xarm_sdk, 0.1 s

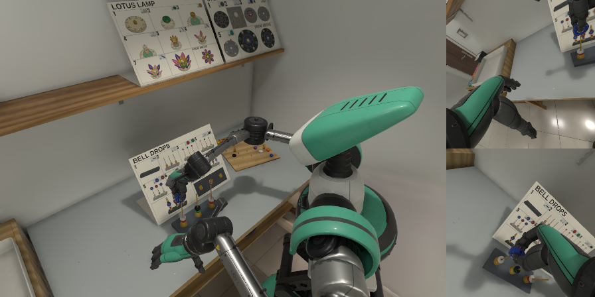R 556 28 187, 1 1 -100, 90 -44 1, 7, tips 16 35 124, 23 57 126, 7 57 125, -10 43 56, -22 42 51. L 415 299 231, -1 0 -100, -100 0 1, 96, tips 15 12 123, 21 -106 124, 4 -106 125, -13 -107 122, -28 -104 102. Base. Camera 180 654 883, 26 -78 -56, -95 -31 0
right.set_servo_cartesian([555.6, 28.5, 187.3, 179.6, -0.7, 63.9])
right.set_gripper_position(65)
right.move_thumb(16.1, 34.5, 124.2)
right.move_index(23.5, 57.2, 125.8)
right.move_middle(6.6, 56.6, 125.4)
right.move_ring(-10.3, 43.0, 55.6)
right.move_little(-22.2, 42.1, 50.8)
left.set_servo_cartesian([415.0, 299.0, 231.2, 179.6, 0.2, -90.0])
left.set_gripper_position(850)
left.move_thumb(15.1, 12.0, 123.1)
left.move_index(21.1, -105.7, 124.2)
left.move_middle(4.0, -106.2, 125.3)
left.move_ring(-12.5, -106.9, 121.6)
left.move_little(-28.1, -104.4, 102.2)
base.move(0.0, 0.0, 0.0)

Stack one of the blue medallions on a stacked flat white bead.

right.set_servo_cartesian([556.7, 28.2, 181.9, 179.6, -0.6, 64.4])
right.set_gripper_position(0)
right.move_thumb(16.9, 45.9, 120.7)
right.move_index(22.4, 51.0, 123.7)
right.move_middle(6.1, 50.4, 122.7)
right.move_ring(-10.4, 43.2, 55.2)
right.move_little(-21.5, 41.7, 50.8)
left.set_servo_cartesian([415.0, 298.8, 231.3, 179.6, 0.2, -90.0])
